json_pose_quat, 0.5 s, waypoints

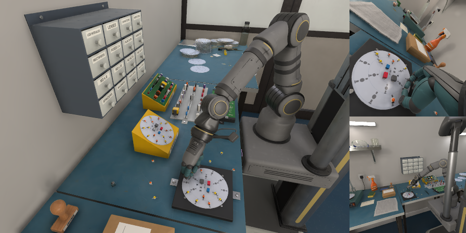R 354 335 16, 0 0 -100, 48 88 0, 0, tips 15 28 91, 17 44 92, 5 36 59. Base. Camera 325 704 488, 18 -80 -58, -97 -22 1
{"arm": {"position": [0.354, 0.335, 0.016], "rotation": [0.000, 0.249, 0.969, 0.000], "gripper": 0.000, "thumb": [0.015, 0.028, 0.091], "index": [0.017, 0.044, 0.092], "middle": [0.005, 0.036, 0.059]}, "base": [0.000, 0.000, 0.000]}

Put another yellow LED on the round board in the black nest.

{"arm": {"position": [0.353, 0.335, 0.014]}}
